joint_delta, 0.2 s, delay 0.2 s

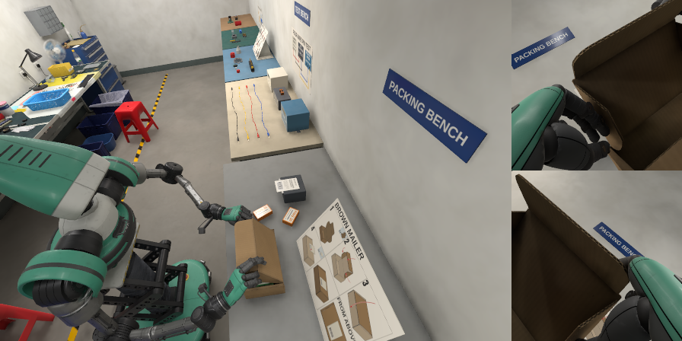R joints 11 15 6 109 91 -31 -83, 600 -201 166, 87 29 -40, 27 41 87, 70, tips 16 5 125, 24 91 125, 6 89 125, -10 40 66, -22 39 60. L joints 45 40 -63 109 -43 -32 92, 587 9 115, 74 -36 -57, -51 26 -82, 3, tips 15 -38 125, 24 -56 126, 6 -56 125, -10 -40 66, -21 -39 60. Torso joints 223. Base. Camera 636 -536 961, 1 72 -69, 99 -12 -11

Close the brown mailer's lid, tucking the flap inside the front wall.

R497512499505483502535504t502497500i501499501m500502500r500500500l500500500 L505515497520524492487513t500508500i500490500m500493500r500500500l500500500
